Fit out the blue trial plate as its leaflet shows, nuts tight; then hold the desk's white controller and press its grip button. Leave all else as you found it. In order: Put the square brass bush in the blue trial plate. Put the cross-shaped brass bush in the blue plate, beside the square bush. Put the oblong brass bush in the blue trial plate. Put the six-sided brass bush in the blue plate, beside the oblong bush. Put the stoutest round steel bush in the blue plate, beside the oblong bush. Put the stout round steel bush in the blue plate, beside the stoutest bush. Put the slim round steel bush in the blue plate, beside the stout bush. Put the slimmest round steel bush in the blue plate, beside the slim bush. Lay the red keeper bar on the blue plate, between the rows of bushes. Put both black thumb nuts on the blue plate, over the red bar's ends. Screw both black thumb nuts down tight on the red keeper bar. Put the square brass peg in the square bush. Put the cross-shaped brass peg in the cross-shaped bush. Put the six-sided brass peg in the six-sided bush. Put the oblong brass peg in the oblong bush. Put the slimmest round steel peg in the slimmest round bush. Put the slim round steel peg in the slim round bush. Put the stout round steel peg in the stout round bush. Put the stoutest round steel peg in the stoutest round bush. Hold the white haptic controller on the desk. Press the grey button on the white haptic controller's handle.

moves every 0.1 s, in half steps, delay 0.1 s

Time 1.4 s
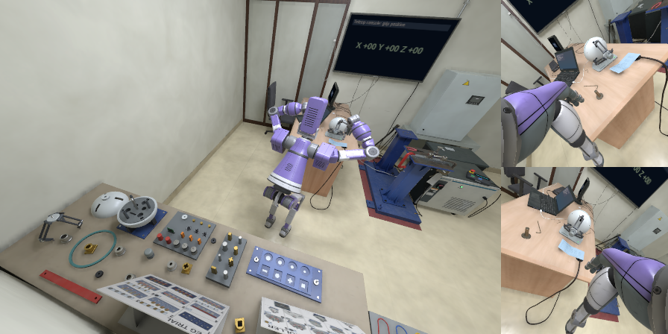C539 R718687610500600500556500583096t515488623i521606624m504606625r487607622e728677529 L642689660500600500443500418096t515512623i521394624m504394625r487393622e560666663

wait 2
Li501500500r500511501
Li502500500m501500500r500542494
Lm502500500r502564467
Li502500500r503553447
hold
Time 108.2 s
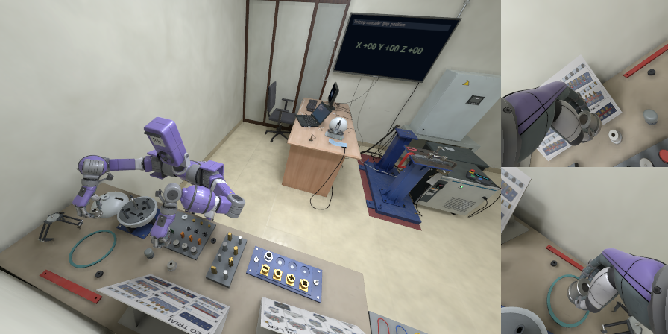C539 R321688385500600500469500405028t515524624i524568625m505567625r490543556e286677457 L416688354500600500531500595028t515474624i524431625m506431625r490458556e489675393

B500518510
B500521512
B500523513
B500525515
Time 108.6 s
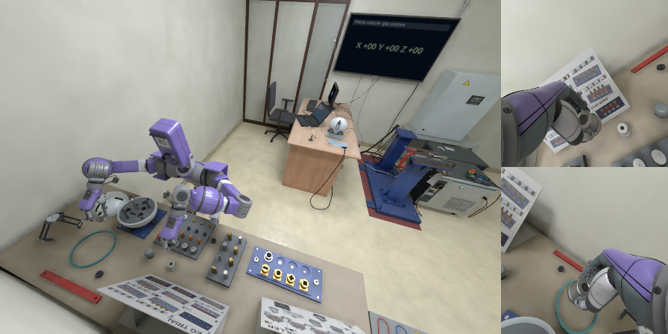C539 R332688380500600500472500404028t515524624i524568625m505567625r490543556e295677451 L428688352500600500528500596028t515474624i524431625m506431625r490458556e500675393

B501528516
B501530518
B500532519
B500534520
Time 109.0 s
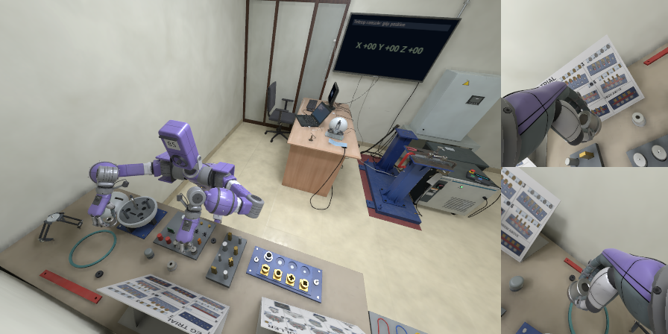C539 R351688371500600500477500403028t515524624i524568625m505567625r490543556e308677441 L448688349500600500523500597028t515474624i524431625m506431625r490458556e517675394

B500536521
Lt500481495r500499500 B500537522
B500538523
B500539523
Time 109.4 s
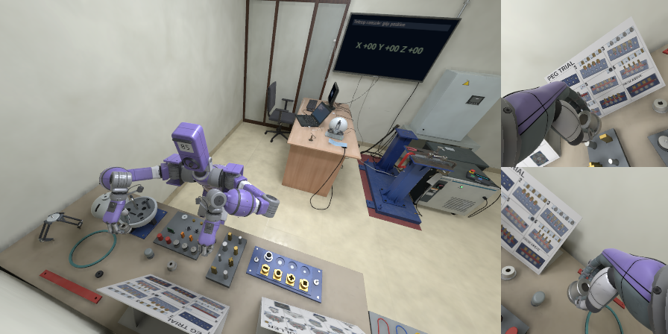C539 R370688365500600500483500402028t515524624i524568625m505567625r490543556e326677431 L468688347500600500517500598028t515474624i524431625m506431625r490457556e537675397

Rt501521494m501491496r500501500 B500540524
B499542524
Lt502480494 B500542524
B500543525
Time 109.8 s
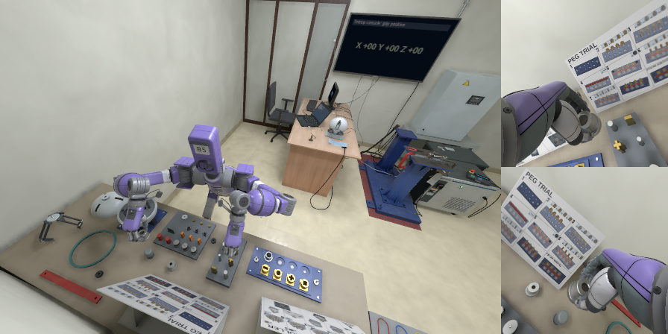C539 R395688358500600500489500401028t514524624i524568625m507568625r490543556e347677420 L494688347500600500511500599028t514475624i524431625m506431625r490457556e560675401

B500542525
B499542525
B500542525
B500541525
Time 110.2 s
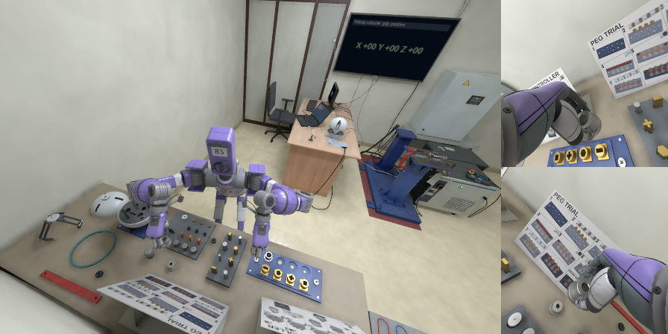C539 R421688352500600500496500400028t514524624i524568625m507568625r490543556e369677411 L521688348500600500503500600028t514474624i524431625m506431625r490457556e583675407

B500542525
B500541524
B500540523
B500538523
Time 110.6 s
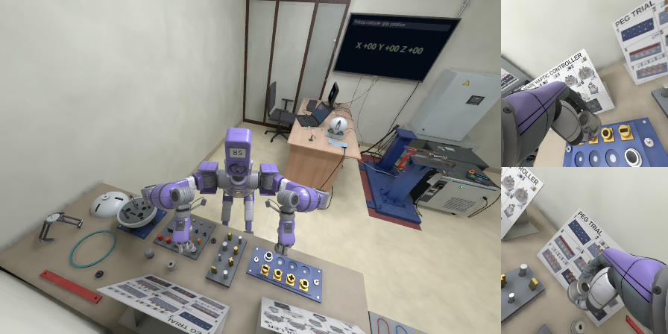C539 R448688348500600500503500400028t514524624i524568625m507568625r490543556e391677404 L547688352500600500496500600028t514474624i524431625m506431625r490457556e605675414

Lt503480495 B500537522
Rt503521494 B500536521
B500534519
B500531519
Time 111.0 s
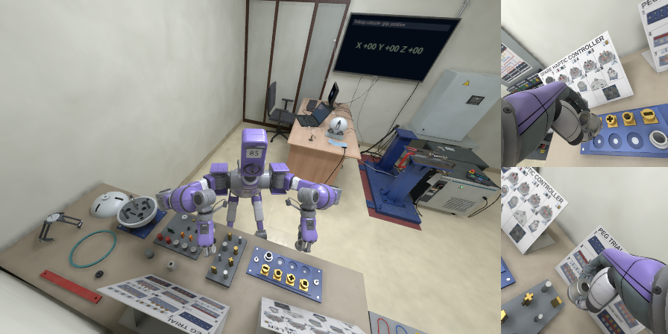C539 R471688346500600500510500400028t514524624i524568625m507568625r490543556e411677398 L570688356500600500490500600028t515475624i524431625m506431625r490457556e623676422

B500530518
B500528517
B500526515
B500523514
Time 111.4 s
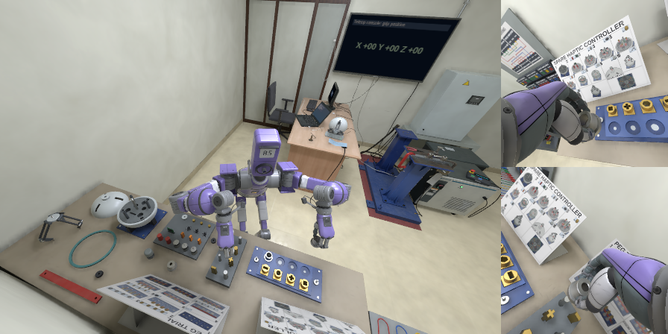C539 R490688346500600500515500401028t514524624i524568625m507568625r490543556e427677395 L589688361500600500485500599028t515475624i524431625m506431625r490457556e638675429

B500520512
B500518511
B500516509
Rt504521494 B500513507
